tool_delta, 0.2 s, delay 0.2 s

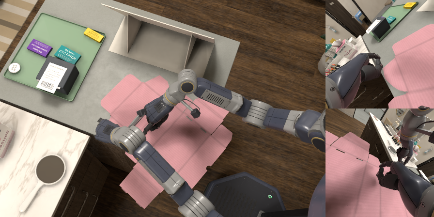R -23 1171 358, -12 99 -8, -83 -14 -55, 0, tips 33 78 94, 29 110 121, 6 40 64, -10 37 58, -22 37 54. L -187 1156 316, -3 100 2, 86 4 -52, 0, tips 33 -78 94, 29 -110 121, 6 -40 64, -10 -37 59, -22 -37 55. Base. Camera 2096, 0 94 34, 100 0 0

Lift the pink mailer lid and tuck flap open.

R500499500t500500500i500500501m500500500r500500500l500500500 L501500499500500500500t500500501i499499499m500500500r500500500l500500499 B510516471
